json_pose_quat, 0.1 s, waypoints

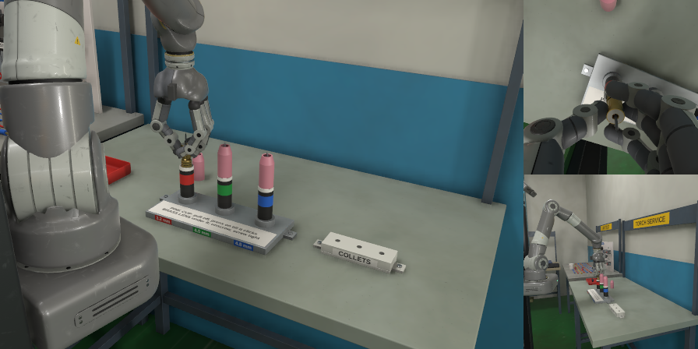R 466 214 149, 1 -1 -100, 52 -85 1, 14, tips 0 -14 173, 30 3 171, 0 23 181, -30 3 171. Camera -243 -601 570, 70 58 -41, 65 -76 3
{"arm": {"position": [0.466, 0.214, 0.149], "rotation": [0.005, 0.963, 0.269, 0.003], "gripper": 0.014, "thumb": [0.000, -0.014, 0.173], "index": [0.030, 0.003, 0.171], "middle": [0.000, 0.023, 0.181], "ring": [-0.030, 0.003, 0.171]}}

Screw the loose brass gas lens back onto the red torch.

{"arm": {"position": [0.469, 0.213, 0.149], "rotation": [0.002, 0.999, -0.052, 0.000], "gripper": 0.000, "thumb": [0.000, 0.012, 0.158], "middle": [0.000, -0.015, 0.165]}}
